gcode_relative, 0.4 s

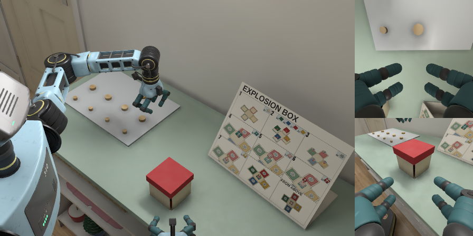R 435 41 96, -6 90 -42, 100 6 0, 68, tips 19 -42 127, 19 42 127, -19 42 127, -19 -42 127. L 351 517 116, 0 -2 -100, 66 75 -1, 34, tips 19 25 110, 19 -25 110, -19 -26 111, -19 25 110. Base. Camera 462 -608 1121, -1 73 -68, 100 2 0

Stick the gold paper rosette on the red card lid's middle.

T1 G91 G1 X0.0 Y0.0 Z0.0 A0.0 B0.0 C0.0 S67.4
T2 G91 G1 X-23.4 Y90.9 Z-16.0 A0.2 B-0.2 C0.5 S33.7
T2 M100 (thumb) 0.0 1.8 0.3
T2 M100 (index) 0.0 -2.8 0.9
T2 M100 (middle) 0.0 -1.8 -0.1
T2 M100 (ring) 0.0 2.6 0.6
